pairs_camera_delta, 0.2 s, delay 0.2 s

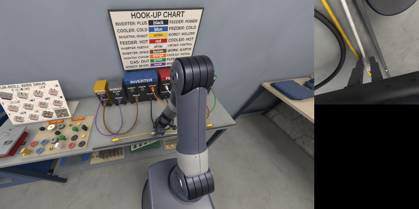R -14 200 747, -35 64 68, 5 74 -67, 18. Base. Head -8 48. Camera 718, 0 -67 -74

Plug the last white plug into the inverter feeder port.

position x=-12 y=-66 z=-25 rotation rx=-0.1 ry=+6.8 rz=+8.1 grip=-17
